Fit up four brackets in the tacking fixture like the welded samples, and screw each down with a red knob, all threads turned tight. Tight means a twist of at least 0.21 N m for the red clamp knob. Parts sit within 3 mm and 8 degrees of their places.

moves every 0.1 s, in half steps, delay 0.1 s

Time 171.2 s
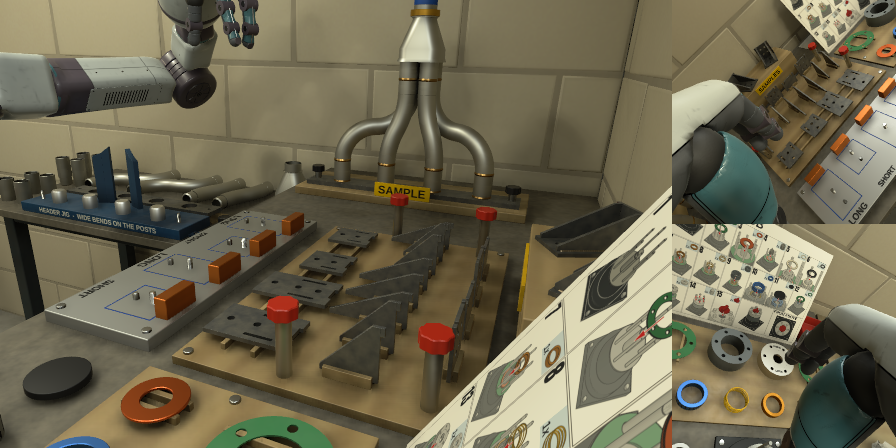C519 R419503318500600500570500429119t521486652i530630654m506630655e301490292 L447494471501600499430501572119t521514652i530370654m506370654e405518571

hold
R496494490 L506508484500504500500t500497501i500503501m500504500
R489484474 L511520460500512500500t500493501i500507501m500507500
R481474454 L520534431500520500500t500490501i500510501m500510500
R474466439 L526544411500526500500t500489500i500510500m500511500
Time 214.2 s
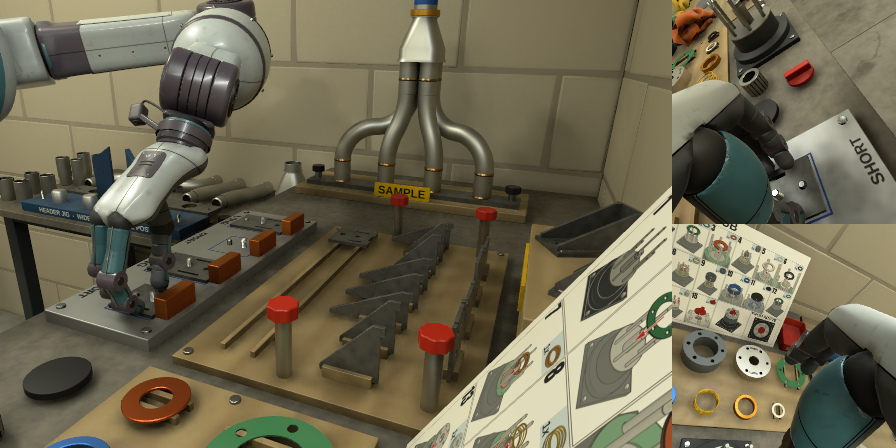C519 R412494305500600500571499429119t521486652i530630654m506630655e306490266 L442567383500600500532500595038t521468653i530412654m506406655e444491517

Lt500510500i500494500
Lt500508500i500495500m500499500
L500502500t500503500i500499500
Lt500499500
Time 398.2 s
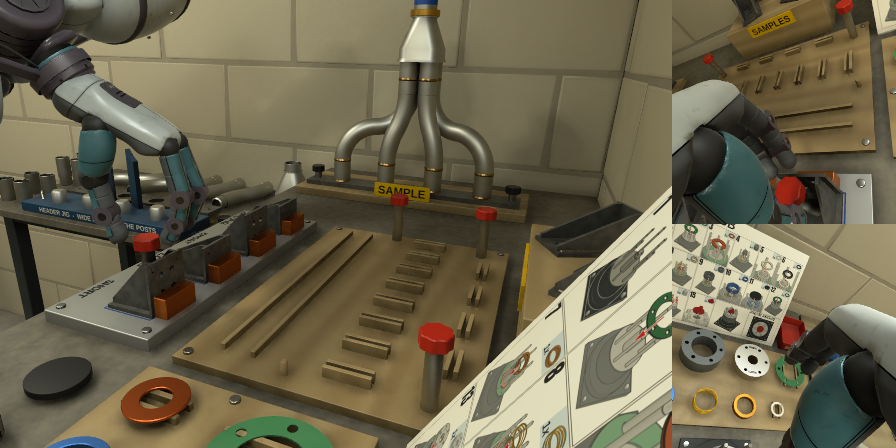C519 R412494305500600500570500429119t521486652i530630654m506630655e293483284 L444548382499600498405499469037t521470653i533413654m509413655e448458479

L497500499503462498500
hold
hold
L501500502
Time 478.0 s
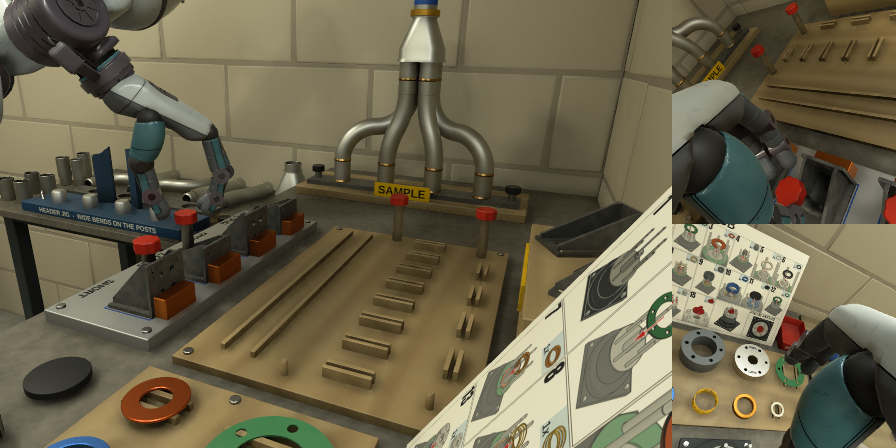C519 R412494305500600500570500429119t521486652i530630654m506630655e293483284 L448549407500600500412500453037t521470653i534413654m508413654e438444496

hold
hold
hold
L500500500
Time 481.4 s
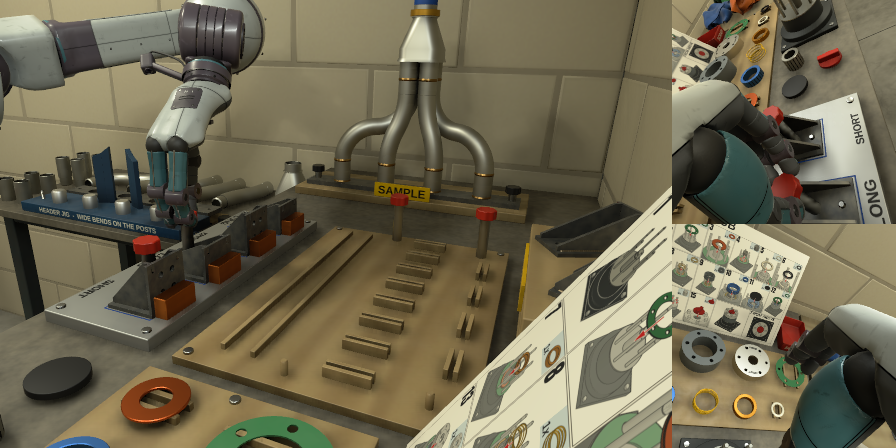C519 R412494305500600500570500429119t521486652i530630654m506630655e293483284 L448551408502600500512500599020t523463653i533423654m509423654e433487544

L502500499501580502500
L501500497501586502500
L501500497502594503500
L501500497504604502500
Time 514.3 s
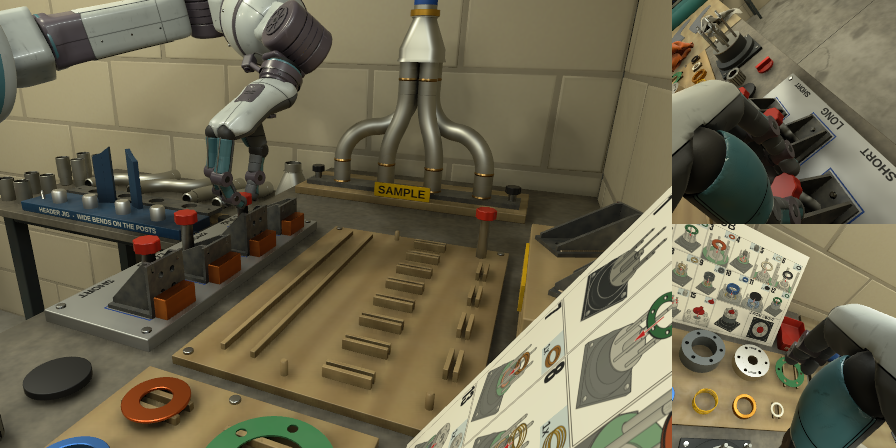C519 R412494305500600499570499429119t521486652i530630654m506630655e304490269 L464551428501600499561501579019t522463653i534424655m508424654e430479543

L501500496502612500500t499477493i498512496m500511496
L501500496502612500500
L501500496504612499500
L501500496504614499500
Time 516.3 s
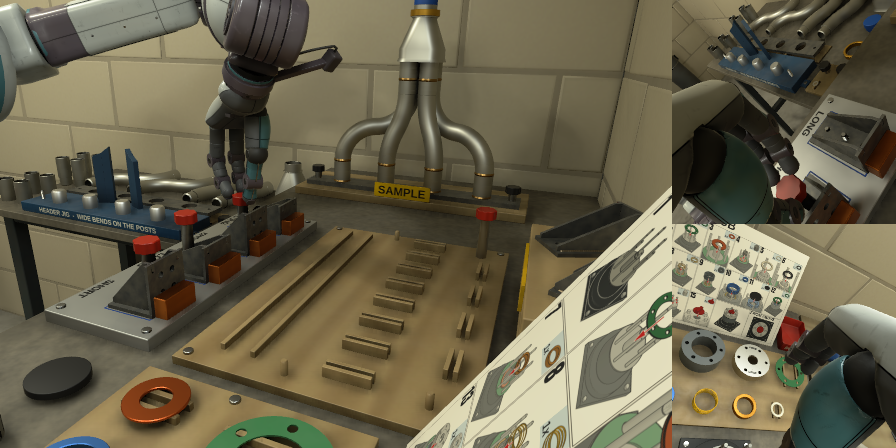C519 R412494304500600500570499429119t521486652i530630654m506630655e304490269 L464549427501600499569499427024t522465653i534420654m509421655e444474506

L500502502500390502500i500491500
L501502504499390502500t500503500i500496500
L500500502498392500500
L500500502498392500500
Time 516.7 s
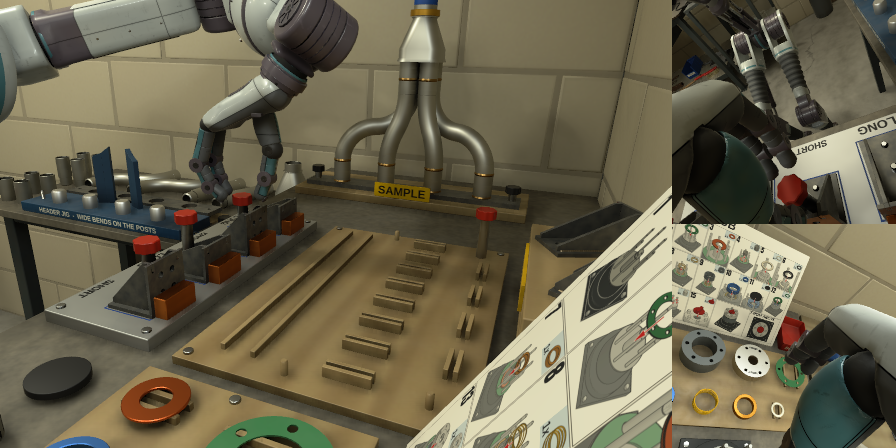C519 R412494304500600500571500429119t521486652i530630654m506630655e304490269 L464549427501600500600499495038t521471653i534412655m509413655e442476518

L499498502498390500500
L499500502498390500500
L499500502498392500500
L499500502498396500500
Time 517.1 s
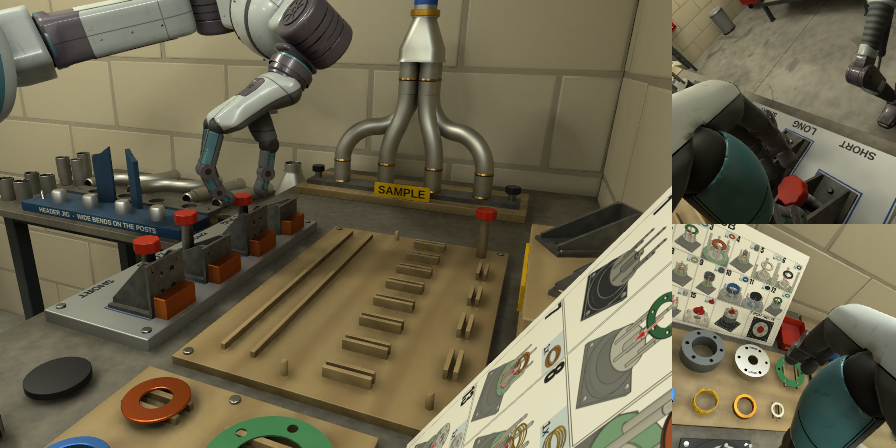C519 R412494305500600500571500429119t521486652i530630654m506630655e304490269 L464548427501600501569499572038t521471653i534413655m509413655e431477541

L499500502498402499500
L498500500498412499500
L498500499498420499500
L498500499498426499500e463480535
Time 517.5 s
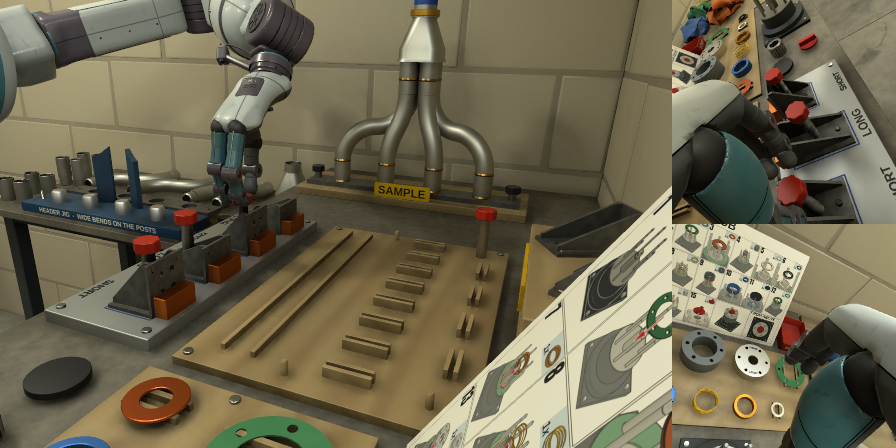C519 R412494305500600500571499429119t521486652i530630654m506630655e304490269 L464548428500600500517499599038t521471653i534413655m509413655e423475552

L498500500498432499500
L498500500500438498500
L498500500500442498500e475434491
L498500500500442498500
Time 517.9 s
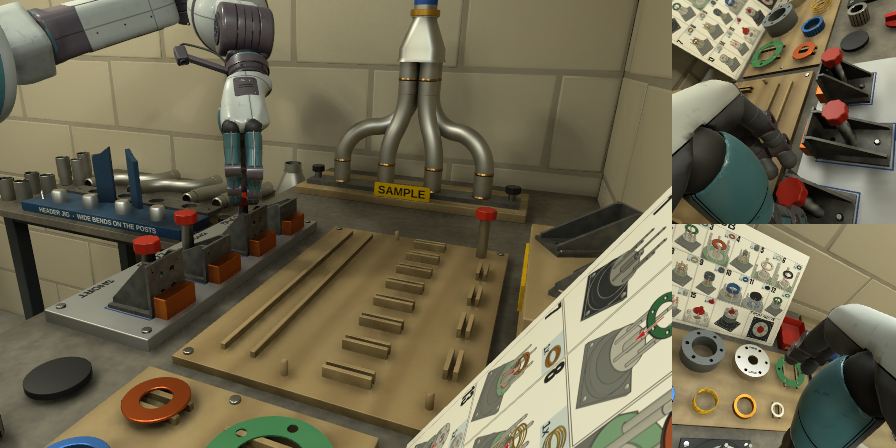C519 R412494305500600500571499429119t521486652i530630654m506630655e304490269 L464548428500600499469501595038t521471653i534413655m509413655e417469556

L498500500500442500500e487446480
L498500499502442500500e503486487
L500502500502440500500e517520494
L502504501501432498500e531540491
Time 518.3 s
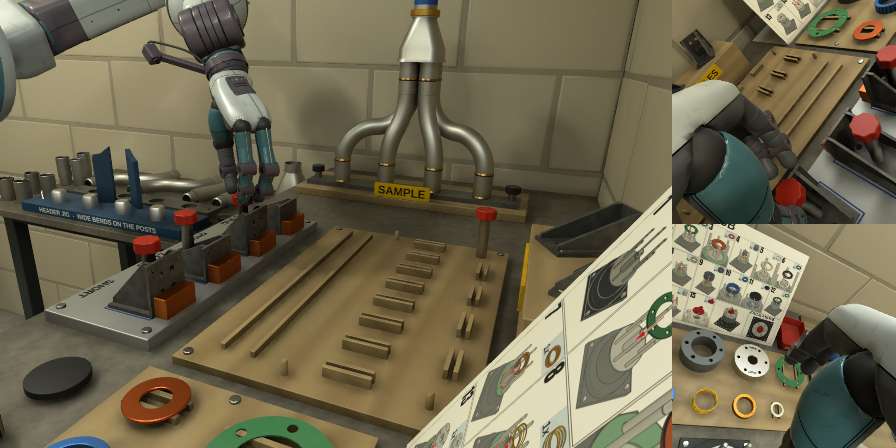C519 R412494304500600500570499429119t521486652i530630654m506630655e304490269 L464548427500600499430500571038t521471653i534413655m509413655e416461553

L502502501501420498500e543542474
L500500500501410498500e549510444
L500500498502402500500
L499498496504398499500e547442384
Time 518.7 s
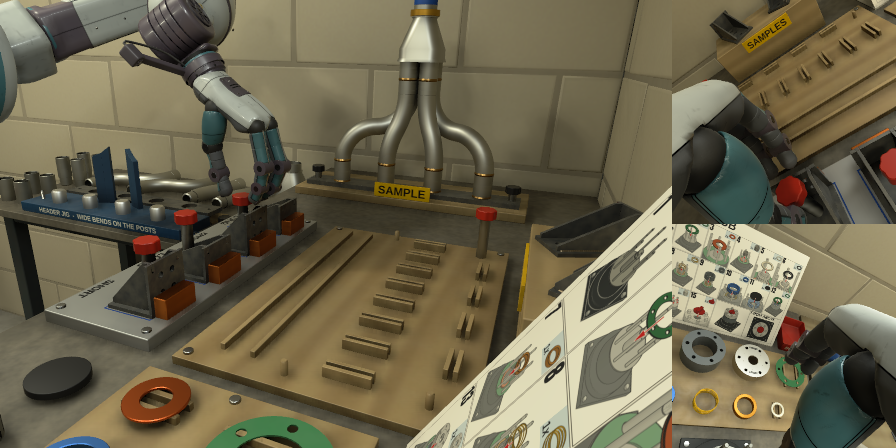C519 R412494305500600499570499429119t521486652i530630654m506630655e304490269 L464549428500600499405500530038t521471653i534413655m509413655e422466548

L497500497504394499500
L498500499504408499500
L500500500504446499500
hold
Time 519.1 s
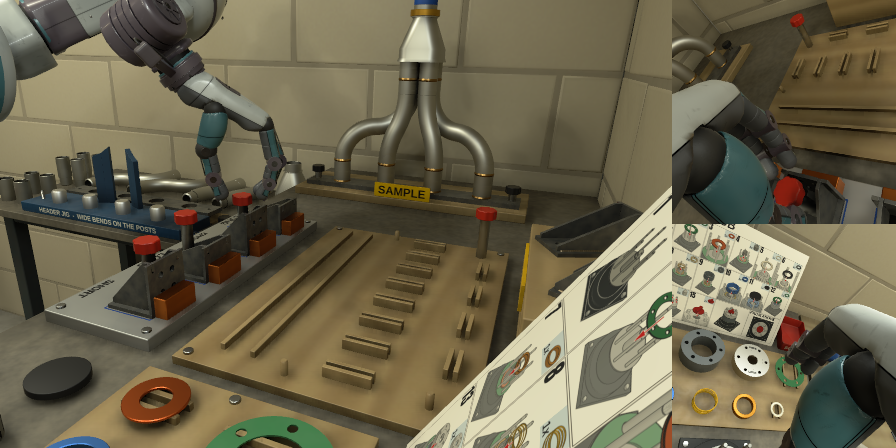C519 R412494304500600500570499429119t521486652i530630654m506630655e304490269 L464548427500600498408499461038t521471653i534413655m509413655e430456527

hold
hold
hold
L500510498t500498500i500501500m500502499
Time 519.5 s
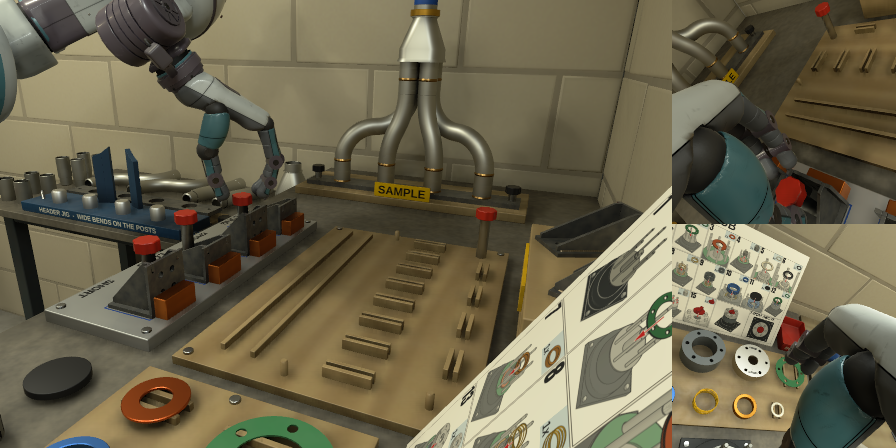C519 R412494305500600499571499429119t521486652i530630654m506630655e304490269 L464548428500600499411500454038t521471653i534413655m509413655e431455523

L500516498t500494500i500505500m500506499
L500514500i500505500
Lt500495500i500505500m500504500
Lt500496500i500505500m500504500
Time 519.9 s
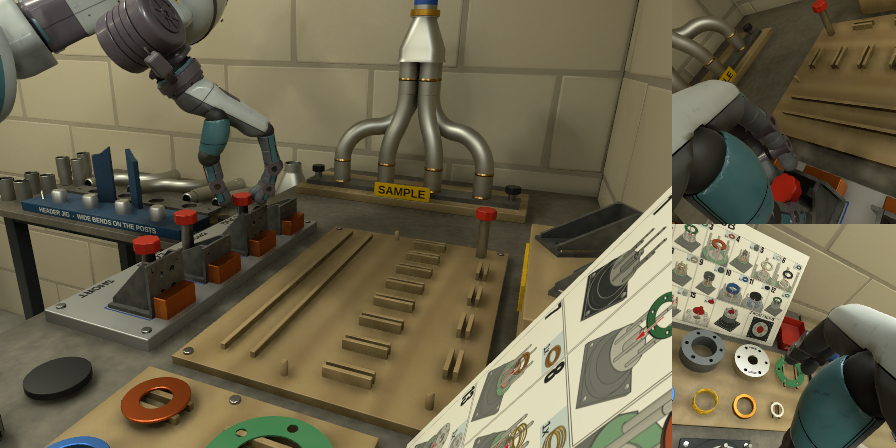C519 R412494304500600500570499429119t521486652i530630654m506630655e304490269 L464551427500600500411500454029t521467653i534417655m509418654e432455522

Lt500501500i500505500m500504500
Li500505500m500504500
Li500506500m500499500
Lt500494499i499503499m500501499
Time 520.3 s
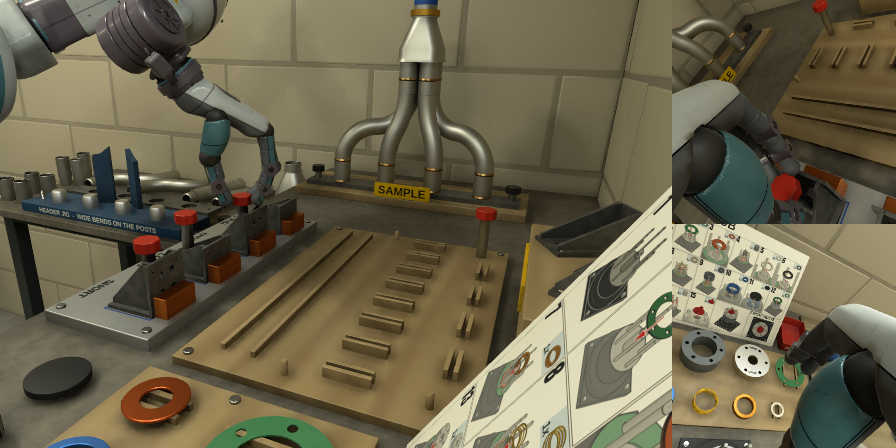C519 R412494305500600500570499429119t521486652i530630654m506630655e304490269 L464551428500600500411500454024t521467653i534423655m509422654e432455522

L500500500500506500500t501484496i499506497m500506497
L500500498500542500500t501481495i498507497m500508497
L500500500500584500500t501486496m500506498
L499498502500604500500t502484496m500507498e461556624
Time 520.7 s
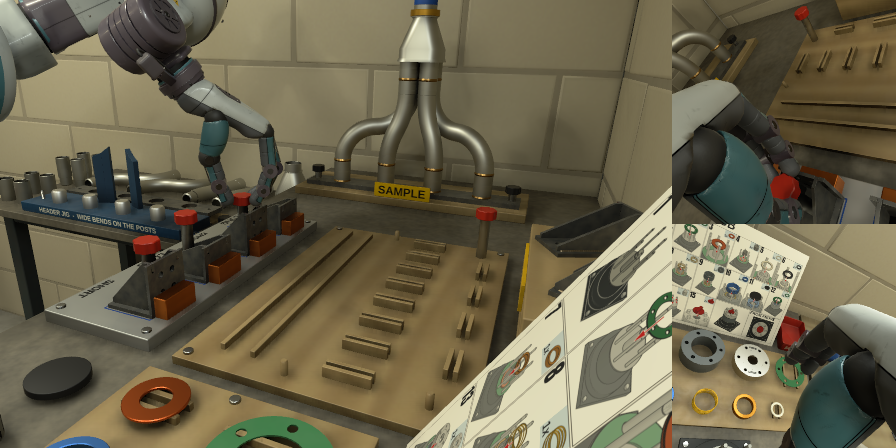C519 R412494304500600500571500429119t521486652i530630654m506630655e304490269 L464551427500600500404500471020t521464653i533424654m509422654e431456525

L499498502498604500500t503480495i499509497m500508497
L500500502498598500500t502478493i499511496m499509496e454552603
L502500500496594501500t502477493i498512496m499510496e449508573
L502500500496586501500e455482545
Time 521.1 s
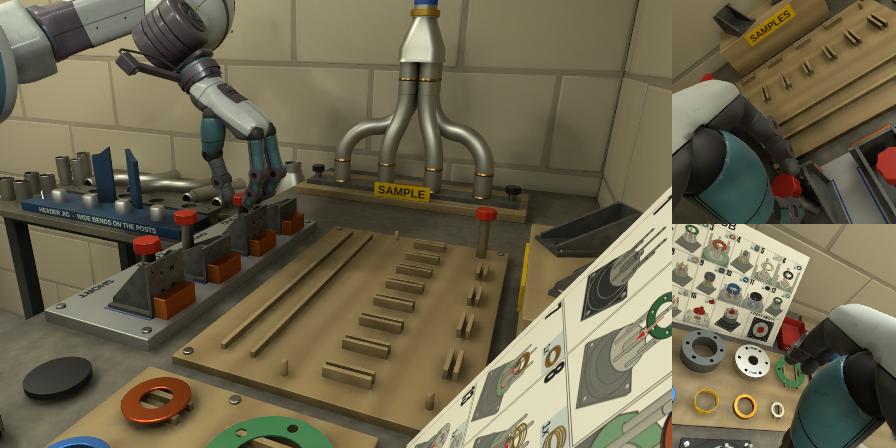C519 R412494305500600500571499429119t521486652i530630654m506630655e304490269 L464551428501600501409500541019t522463653i534424654m509423653e423466547

L502498501496574501500
L502500501499564502500e484502520
L504500499499560502500
L504498499498560500500
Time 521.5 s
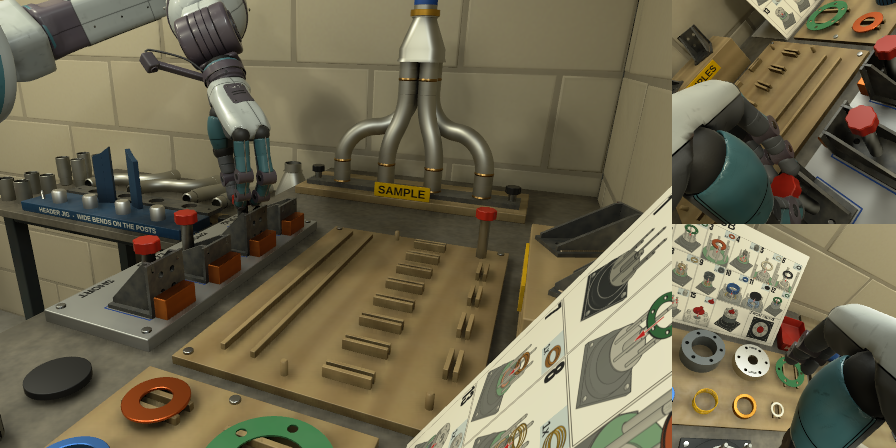C519 R412494305500600500570499429119t521486652i530630654m506630655e304490269 L464551428501600501441500581019t522463653i533424654m508423653e416464554

L502498500498558500500
L504498499499558502500
L504498499499560502500t500477492i499511496
L504498499499564502500
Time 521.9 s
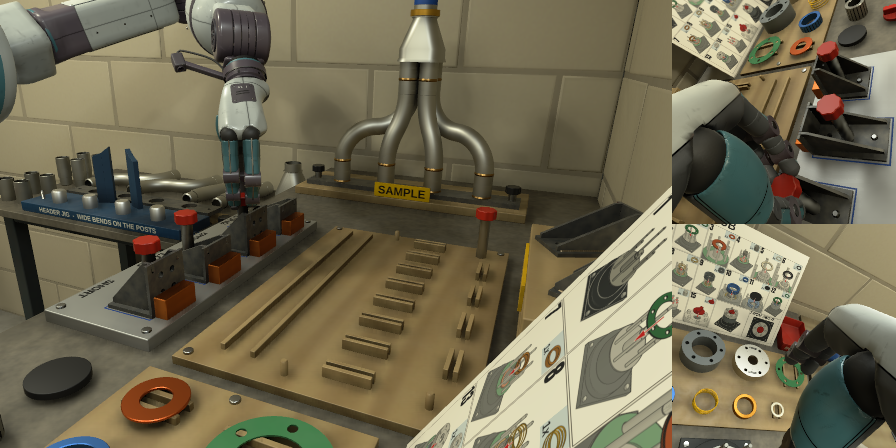C519 R412494305500600500570499429119t521486652i530630654m506630655e304490269 L464551428501600500479500598019t523463653i533424654m508423653e418470556

L503498497500570502500
L503498497500576502500
L501498498500588502500
L501498498500600502500t499478493
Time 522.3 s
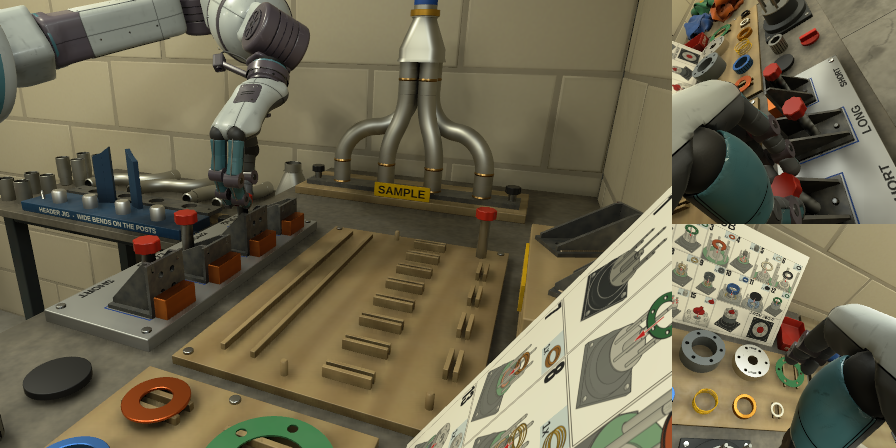C519 R412494305500600499570499429119t521486652i530630654m506630655e304490269 L464551428502600500529500596019t523463653i534424654m508423654e424477552

L503498495501608504500
L501498496501610504500
L501498496502612501500
L501498496502612501500
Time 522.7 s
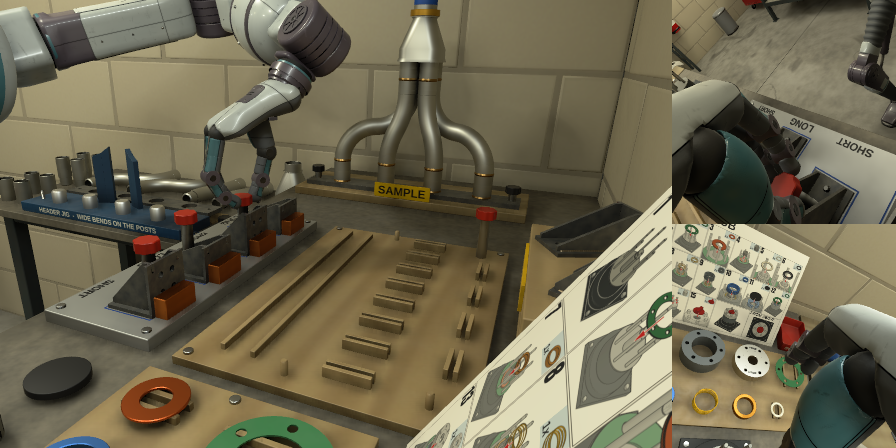C519 R412494305500600499570499429119t521486652i530630654m506630655e304490269 L464551428501600498586500550019t523463653i534423654m508423654e435478536

L501498494504614501500
L499498496504612499500
L499498496504612499500
L499498496504612499500
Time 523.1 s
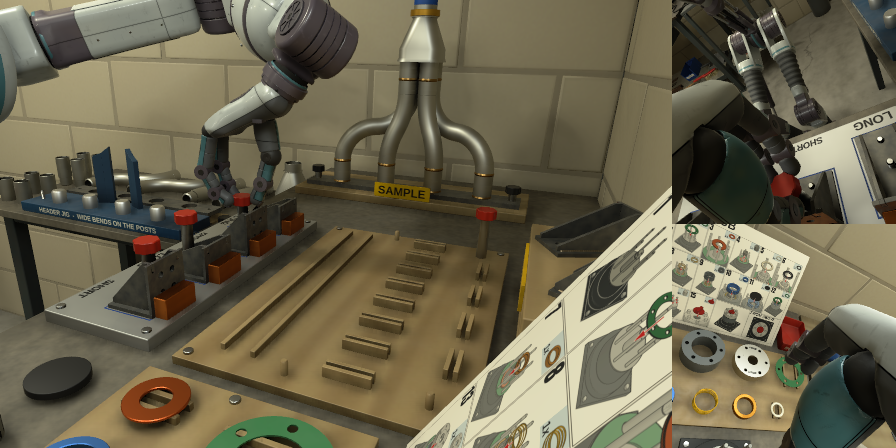C519 R412494305500600499570499429119t521486652i530630654m506630655e304490269 L464551428500600498597499474019t522463653i534423654m508423654e442477517

L499498496504614499500
L497496497502610500500t499479493e507492459
L497496497502578500500
hold
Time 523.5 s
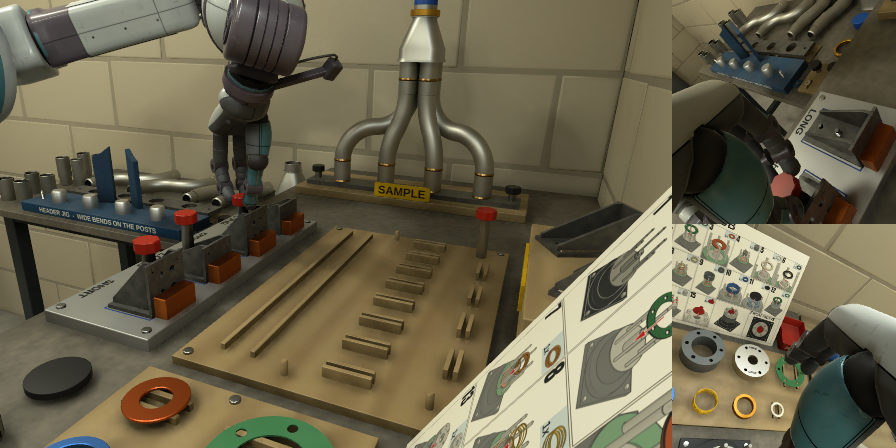C519 R412494304500600500570500429119t521486652i530630654m506630655e304490269 L464551428499600499552499414019t522463653i534424654m508423654e445475506

hold
L498496499502500500500
hold
Lt499482494i498509497m500509496
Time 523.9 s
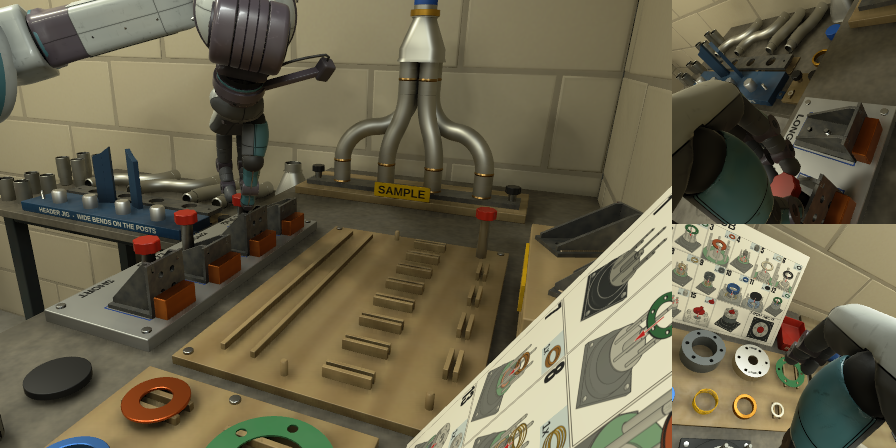C519 R412494305500600500570499429119t521486652i530630654m506630655e304490269 L464551428499600499545500411019t522463653i534424654m508423654e445474505

L498494499t499492498i499504499m500504499
L498492499t500501500i500499500m499500500
L498488499502488500500m500499500
L498482499502470500500
L500486498500440498500t500501500i500500499m500499500
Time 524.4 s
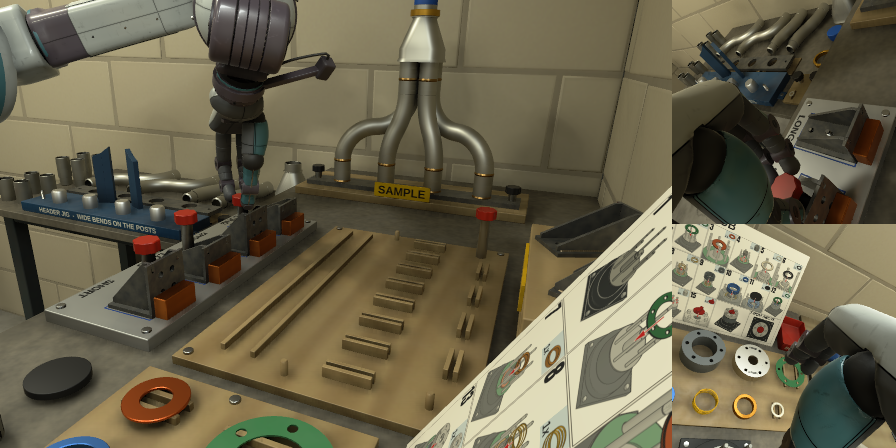C519 R412494305500600500570499429119t521486652i530630654m506630655e304490269 L464550428500600500548500412023t522465653i534422654m508421654e445474505

L500496500500414498500t500502500i500498500m500498500
L500502502500396500500t500506500i500492500m500494500
L502502501499392502500i500492500m501494500
L502500501499390502500i499495500m501495500e484516572
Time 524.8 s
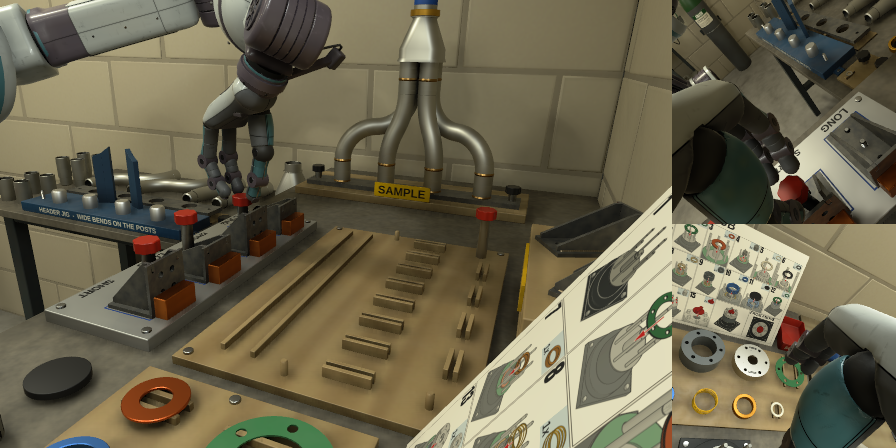C519 R412494304500600500570499429119t521486652i530630654m506630655e304490269 L464548427501600500586499449028t522467653i534419654m508419654e444474509

L500500502498390500500
L499500502498390500500
L500500502498392500500t500501501
L500500502498392500500
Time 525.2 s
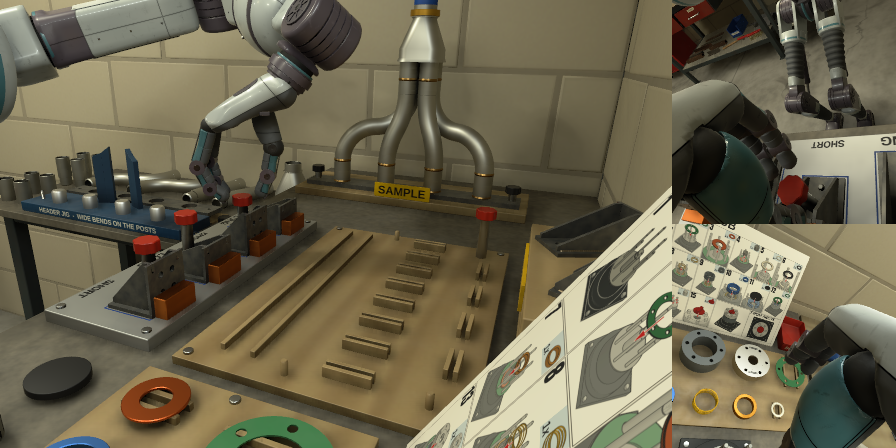C519 R412494305500600500571499429119t521486652i530630654m506630655e304490269 L464548427501600500597499523036t522470653i534414654m509414654e439476524

L499500502498392500500
L499500502498394499500
L499500502498398499500
L498500500496406499500
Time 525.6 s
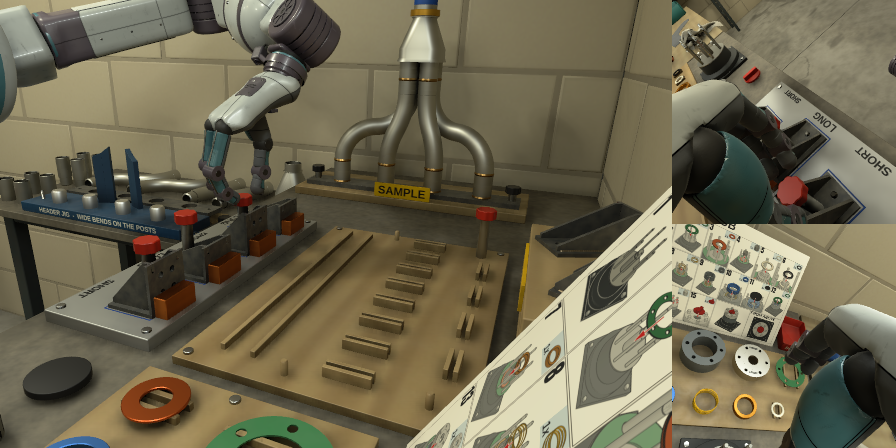C519 R412494305500600500571500429119t521486652i530630654m506630655e304490269 L464548428500600501555499583037t522471654i534414654m509414654e430476543

L498500500496416499500
L498500499498422499500e460480540
L500500498498430499500
L498500500500436498500
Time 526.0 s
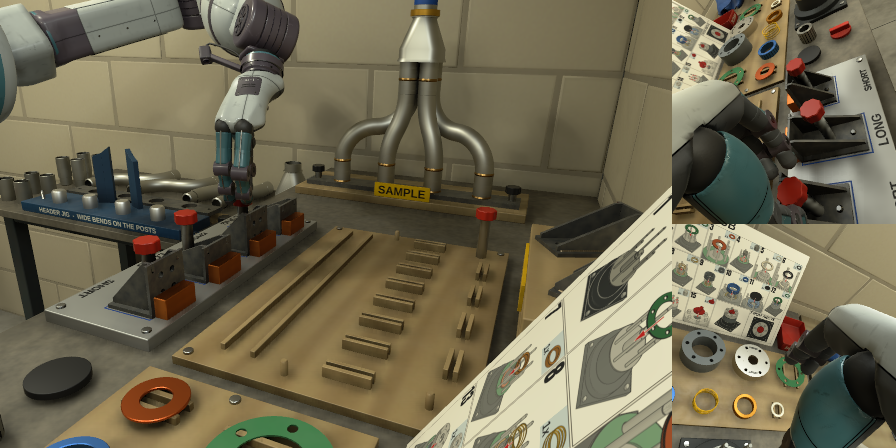C519 R412494305500600500571500429119t521486652i530630654m506630655e304490269 L464548428500600500497500600037t522471654i534414654m509414654e420473554

L498500500500440498500
L498500500500442498500e476426483
L500500500500442498500
L500500500501442498500e492458481
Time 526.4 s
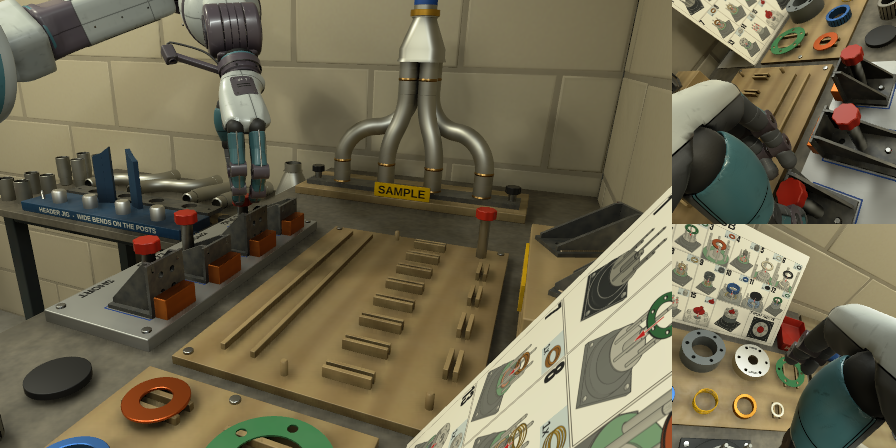C519 R412494305500600500570500429119t521486652i530630654m506630655e304490269 L464548428500600499455500589037t522471654i534414654m509414654e415462554

L500502498501444498500e509508496
L500504500501440498500e524536497
L500502502502428500500e536544488
L500500502502416500500e546534467
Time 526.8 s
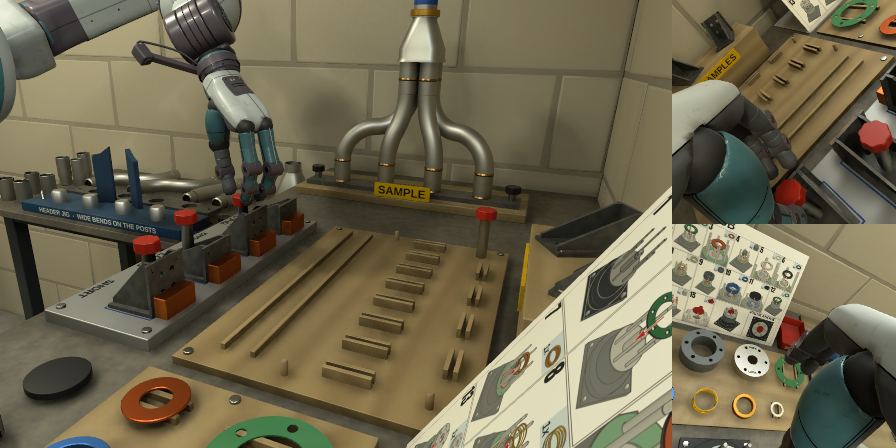C519 R412494305500600500570499429119t521486652i530630654m506630655e304490269 L464548428500600500419500559037t522471654i534414654m509414654e418463551

L500500498501406498500
L499500496501400498500e546454399
L499500496504396499500
L500502498504396499500
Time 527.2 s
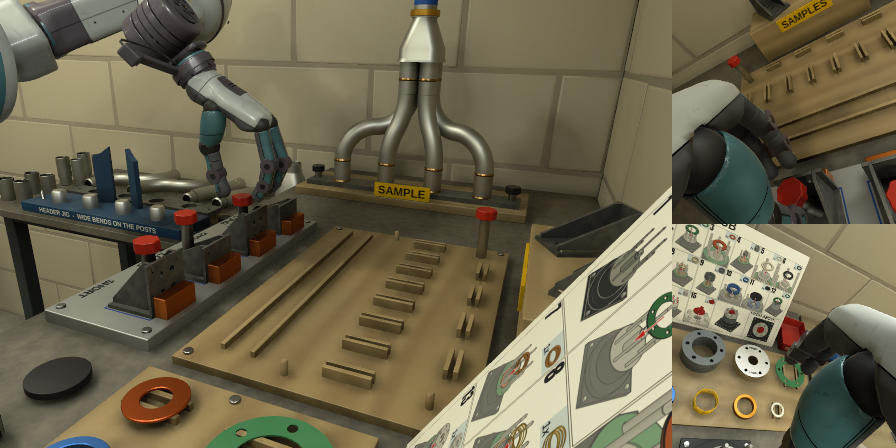C519 R412494305500600499571499429119t521486652i530630654m506630655e304490269 L464548428500600499400500505037t522471654i534414654m509414654e425460541

L500502498504422499500
L498502499504462499500
hold
L499500504
